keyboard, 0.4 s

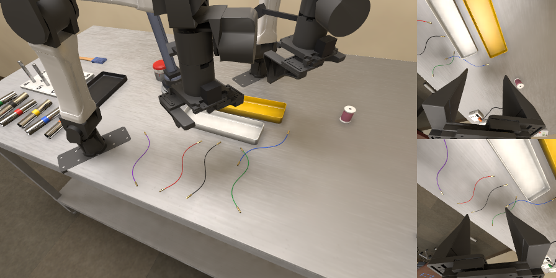R -63 333 375, -1 100 -6, 83 5 55, 75. L 147 312 478, -4 100 0, 87 3 50, 75. Camera 478, -7 74 67, 100 9 0

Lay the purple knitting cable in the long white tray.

R> a7 f3 s2 x51 L> d5 w1 q1
